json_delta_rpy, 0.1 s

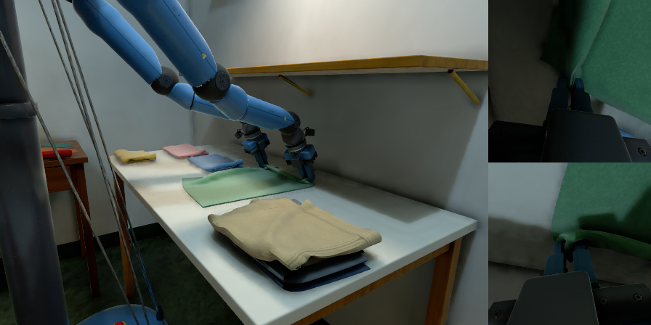R 707 -138 27, 46 0 -89, -36 91 -19, 14. L 689 108 25, 39 0 -92, -92 0 -39, 9. Base. Camera -52 -904 350, 52 82 -25, 84 -54 0

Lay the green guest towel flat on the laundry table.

{"right": {"position": {"x": -0.3, "y": 0.6, "z": -0.2}, "rotation": {"roll": -0.2, "pitch": -0.6, "yaw": 0.4}, "grip": 0.30}, "left": {"position": {"x": 2.6, "y": -1.2, "z": 0.2}, "rotation": {"roll": -0.1, "pitch": -0.9, "yaw": 0.0}, "grip": 0.23}}
